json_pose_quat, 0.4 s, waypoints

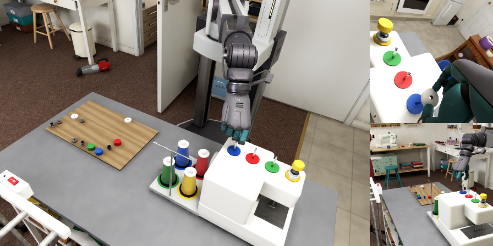R 640 365 279, -12 -5 -99, 84 52 -13, 8, tips 17 27 104, 18 68 105, 7 34 78, -8 29 70, -18 31 63. Base. Camera 1201 523 798, -65 -39 -65, -56 82 6
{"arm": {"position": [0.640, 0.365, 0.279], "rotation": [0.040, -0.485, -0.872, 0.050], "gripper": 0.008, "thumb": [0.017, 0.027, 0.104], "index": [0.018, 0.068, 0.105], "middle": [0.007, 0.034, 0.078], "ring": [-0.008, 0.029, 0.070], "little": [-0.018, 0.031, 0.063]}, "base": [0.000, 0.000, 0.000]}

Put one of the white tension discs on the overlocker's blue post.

{"arm": {"position": [0.641, 0.365, 0.269], "gripper": 0.000, "thumb": [0.018, 0.030, 0.103], "index": [0.018, 0.064, 0.104], "ring": [-0.009, 0.029, 0.069], "little": [-0.017, 0.031, 0.064]}}
